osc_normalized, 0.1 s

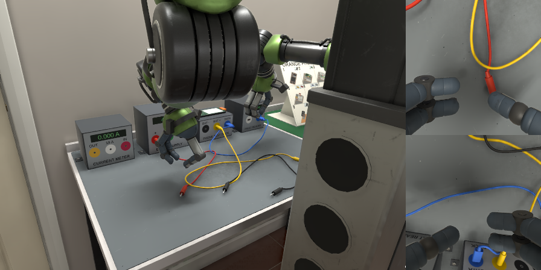R 364 -207 113, 9 3 -100, -30 95 0, 26, tips 0 -22 130, 12 21 131, -12 21 130. L 271 132 66, 8 -1 -100, -92 -38 -7, 26, tips 0 22 129, 12 -21 131, -12 -21 131. Base. Camera -267 402 392, 78 -49 -38, -53 -85 1

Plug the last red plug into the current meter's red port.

[0.000, 0.000, 0.000, 0.000, 0.000, 0.000, 0.58, 0.000, 0.000, 0.000, 0.000, 0.000, 0.000, 0.000, 0.000, 0.000, -0.035, 0.005, -0.027, -0.010, 0.041, 0.106, 0.58, 0.000, 0.000, 0.000, 0.000, 0.000, 0.000, 0.000, 0.000, 0.000, 0.000, 0.000, 0.000]
